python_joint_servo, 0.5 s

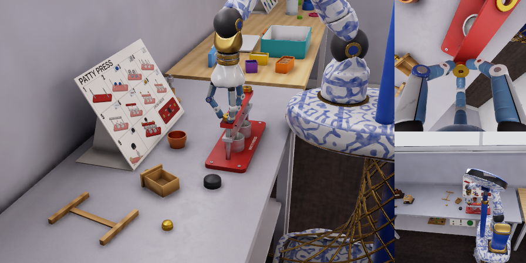R joints -15 28 42 106 -23 55 -112, 354 326 154, 0 0 -100, -100 1 0, 25, tips 0 -19 146, 19 9 146, -18 12 146. Torso joints 576. Base. Camera 59 1421 669, 30 -84 -45, -95 -32 -3
arm.servo_j([-0.257, 0.481, 0.739, 1.844, -0.393, 0.964, -1.963])
arm.gripper.move(0.025)
arm.move_thumb(0.000, -0.019, 0.146)
arm.move_index(0.019, 0.009, 0.146)
arm.move_middle(-0.018, 0.012, 0.146)
torso.move(0.576)
base.move(0.000, 0.000, 0.000)

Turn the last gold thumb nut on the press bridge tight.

arm.servo_j([-0.450, 0.422, 0.484, 1.844, -0.246, 0.929, -0.928])
arm.gripper.move(0.008)
arm.move_thumb(0.000, -0.010, 0.142)
arm.move_index(0.005, 0.004, 0.140)
arm.move_middle(-0.006, 0.003, 0.140)
